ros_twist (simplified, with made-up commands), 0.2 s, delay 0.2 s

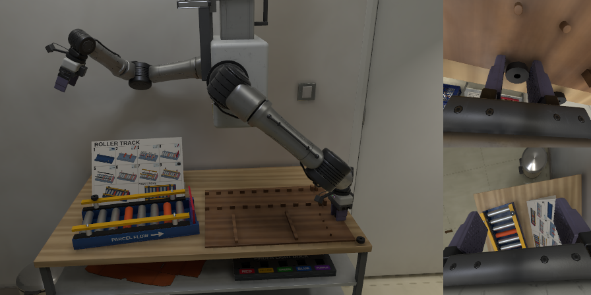R 635 -90 540, 50 0 -87, 0 -100 0, 94. L -388 75 23, -1 0 -100, 14 -99 0, 33. Base. Camera 95 1270 810, -2 -93 -37, -100 4 -3

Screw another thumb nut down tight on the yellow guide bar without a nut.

right_twist: {linear: {x: 0.000, y: 0.000, z: 0.000}, angular: {x: 0.00, y: 0.00, z: 0.00}}
right_gripper: {position: 0.094}
left_twist: {linear: {x: 0.000, y: 0.000, z: 0.045}, angular: {x: 0.00, y: 0.00, z: 0.04}}
left_gripper: {position: 0.023}
cmd_vel: {linear: {x: 0.000, y: 0.000}, angular: {z: 0.00}}
